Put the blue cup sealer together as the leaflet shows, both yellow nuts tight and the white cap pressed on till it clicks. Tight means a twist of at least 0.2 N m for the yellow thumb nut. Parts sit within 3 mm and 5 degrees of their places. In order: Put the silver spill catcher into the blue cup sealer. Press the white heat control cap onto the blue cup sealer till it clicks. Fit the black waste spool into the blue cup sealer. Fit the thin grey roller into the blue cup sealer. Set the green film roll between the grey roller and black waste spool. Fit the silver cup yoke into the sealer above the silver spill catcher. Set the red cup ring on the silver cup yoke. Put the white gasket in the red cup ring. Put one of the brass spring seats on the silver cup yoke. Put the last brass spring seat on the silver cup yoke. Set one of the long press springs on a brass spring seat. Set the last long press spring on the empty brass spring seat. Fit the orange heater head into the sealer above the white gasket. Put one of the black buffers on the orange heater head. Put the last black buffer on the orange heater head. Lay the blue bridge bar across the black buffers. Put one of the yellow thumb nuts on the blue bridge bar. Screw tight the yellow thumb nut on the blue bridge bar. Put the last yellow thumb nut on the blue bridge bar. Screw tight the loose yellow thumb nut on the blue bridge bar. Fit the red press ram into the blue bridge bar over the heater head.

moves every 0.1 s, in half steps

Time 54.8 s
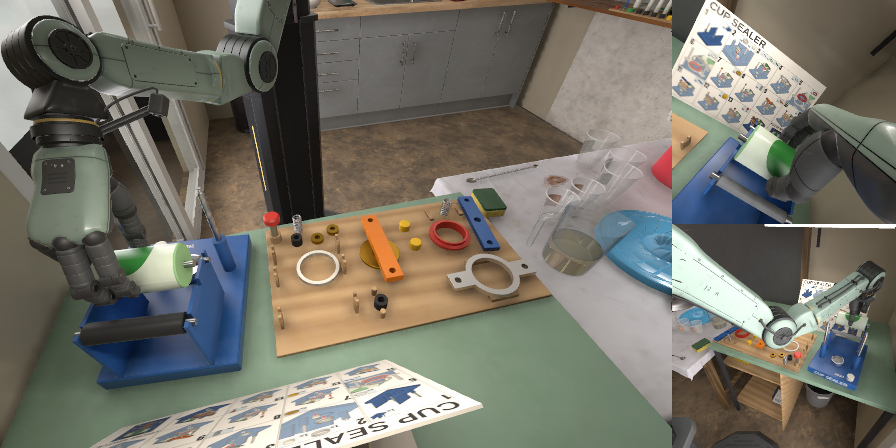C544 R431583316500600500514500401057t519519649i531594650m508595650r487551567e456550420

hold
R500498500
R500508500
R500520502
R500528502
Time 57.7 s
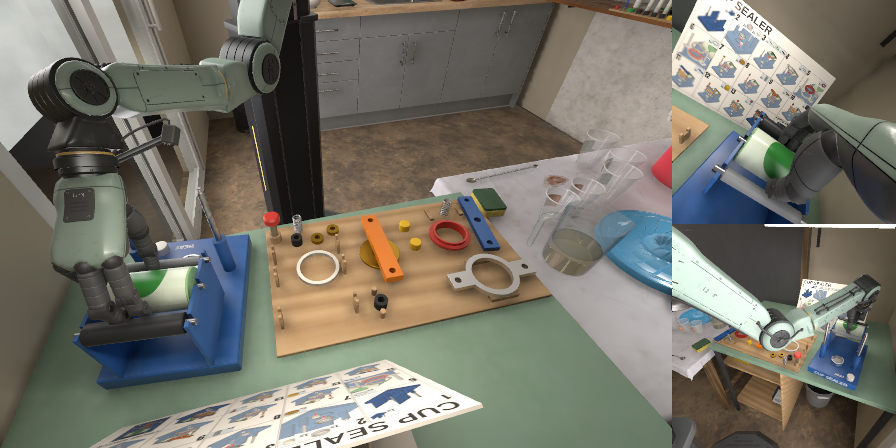C544 R430593316500600500514500401063t520516649i531598650m508598649r487551567e457551422

Rt500492500m500506501
Rt500492500m500507501
Rt500491500
R500498502
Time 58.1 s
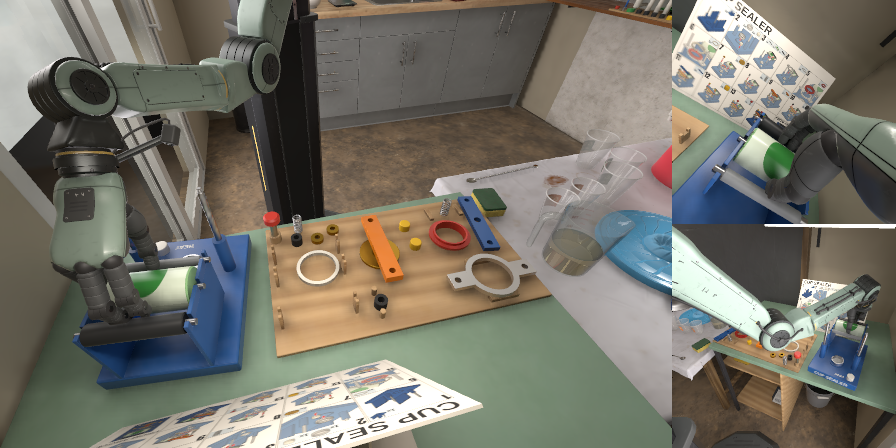C544 R430593316500600500514500401063t520516649i531598650m508598650r487551567e457551422

R500478502
R502458502t500490499i500502500m501508501r500500501
R516448503t500496500i500505500m500504500r500498506
R536458507500502500500t500497500i500508500m500503499r500497509
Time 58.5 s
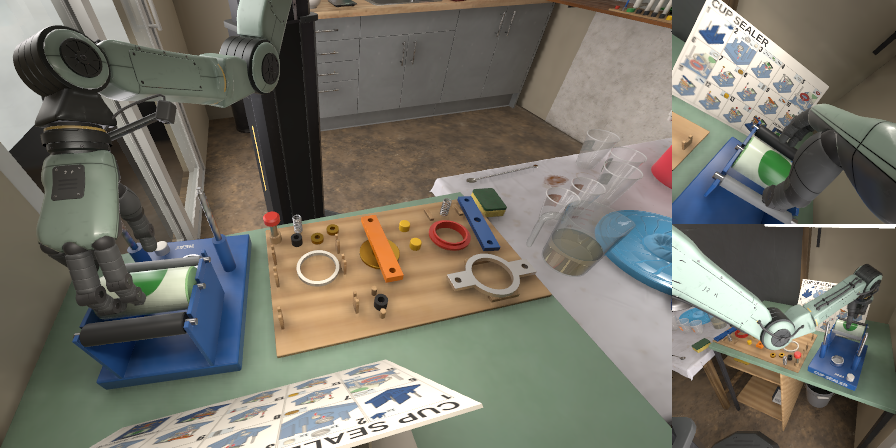C544 R432585317500600500514500401078t520506648i531600650m509607651r487551569e457551421

R564484512500508500500t500496500i500510500m500505499r500497508
R583506517500514500500t500493501i500511500m500507500r500499506
R595516520500514500500t500491500i500511500m500509500r500500504
R599520520500514500500t500490500i500511500m500510500
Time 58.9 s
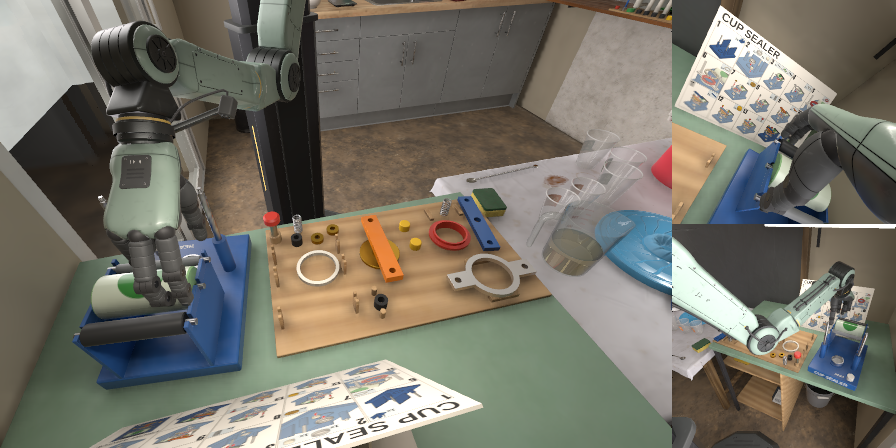C544 R452585321500600499504499400100t520497649i531616650m509616650r487548579e467557427

R599520520502514500500t500490499m500511500
R599520520502514500500m500507500
R599520520500514500500i500504499
R601522522500514500500
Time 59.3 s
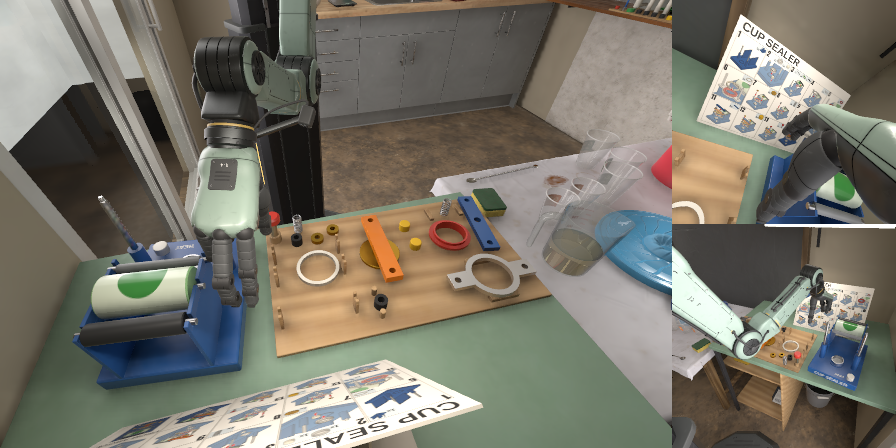C544 R474589325500600499492499400115t519488648i531623650m509624650r487548579e479563435

R601520522500512500500
R599520520500512500500
R597524520500514498500
R597524520500514498500
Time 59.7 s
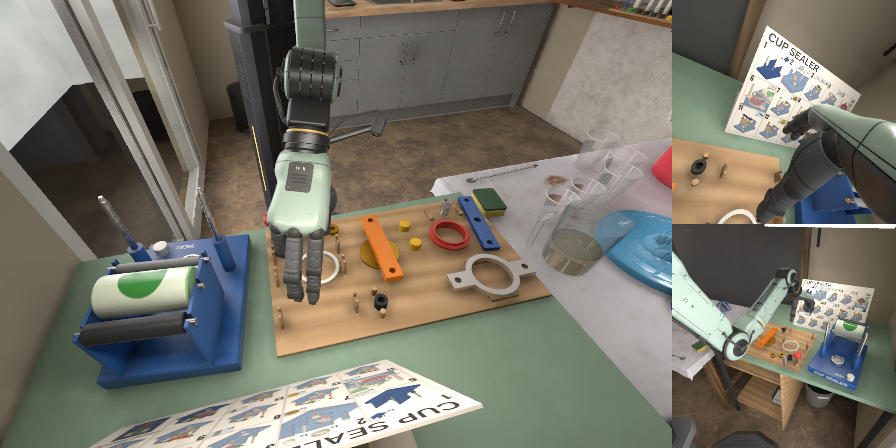C544 R496594330500600499482499402115t519488648i531625649m509624650r487548579e488566441

R599526522500514500500
R599526520500514500500
R597528520502514500500
R597528520502514500500
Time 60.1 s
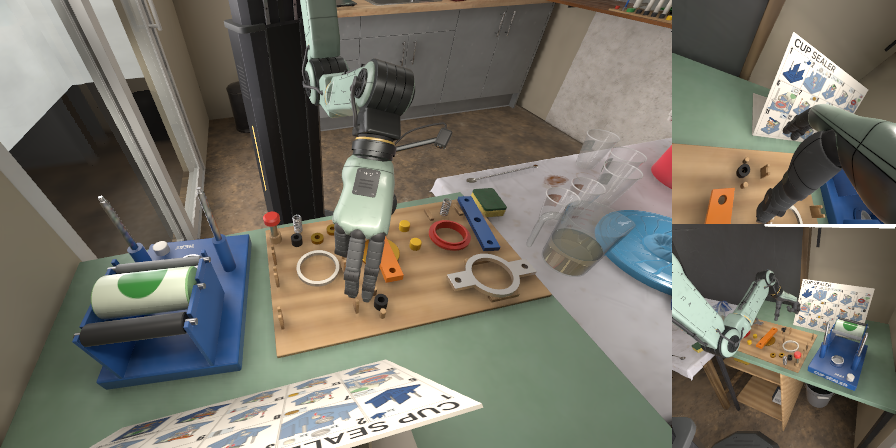C544 R518600334500600500471500404115t519488648i531625649m509624650r487548579e496567444

R597528520500512500500
R597528520500512498500
R597528520500514498500
R597528520500514500500
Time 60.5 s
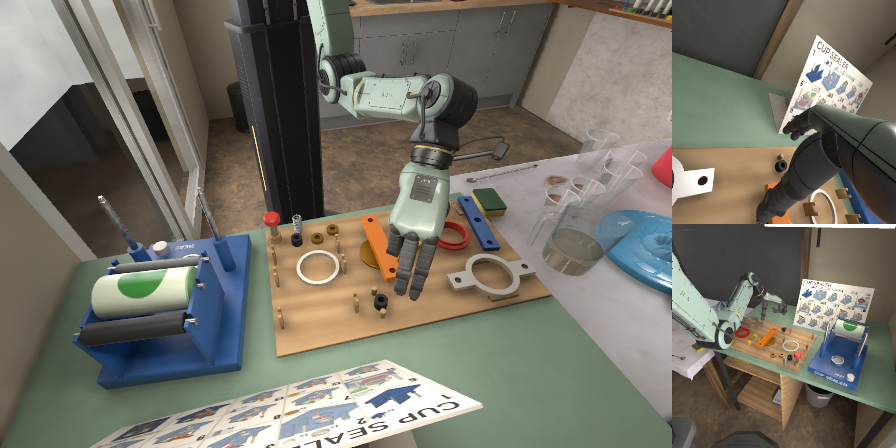C544 R540607339500600500460499408115t519488648i531625649m509624650r487548579e505565443

R597528520500514500500
R597528522500514500500
R597528522500512500500
R595528520500512498500
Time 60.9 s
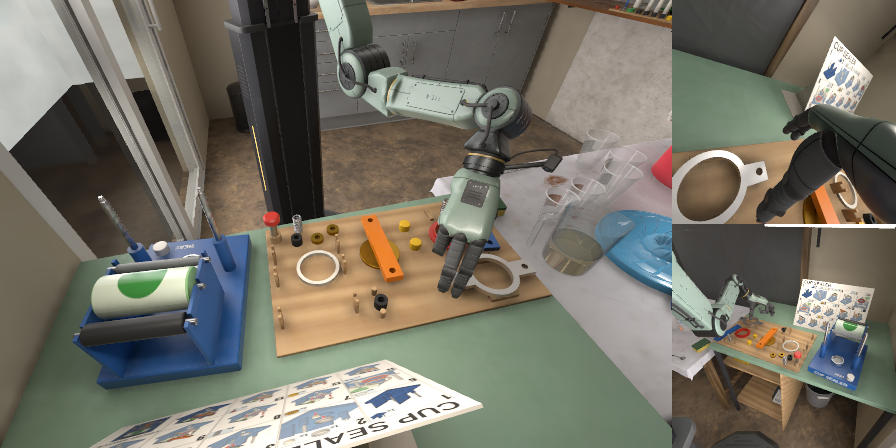C544 R561613344499600499451499413115t519488648i531625649m509624650r487548579e517560440

R595528520500514498500
R587524517500512500500
R570520515500510500500
R548512510500506498500
